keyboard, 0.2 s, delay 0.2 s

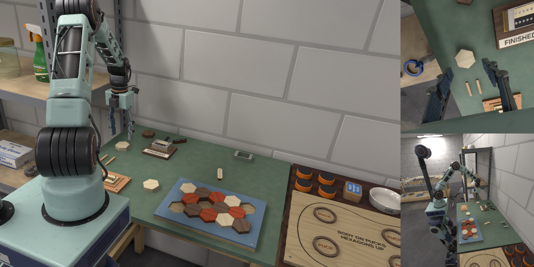R -281 589 1071, 0 100 -2, 94 -1 -35, 72. Base. Camera 657, 4 47 88, 100 -8 0

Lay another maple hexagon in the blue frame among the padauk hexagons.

> f4
